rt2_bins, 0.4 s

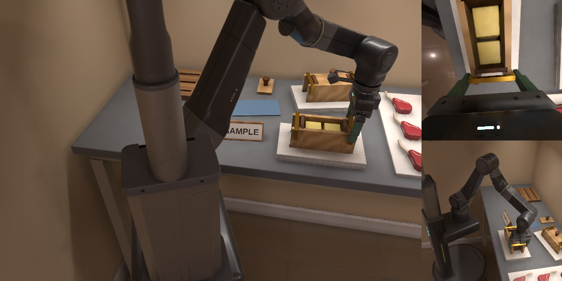R 198 -528 89, 3 7 -100, 92 -40 0, 97. Base. Camera -524 -8 704, 77 -12 -63, -18 -98 -4

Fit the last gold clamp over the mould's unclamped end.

0 128 128 126 121 130 129 55 128 128 128
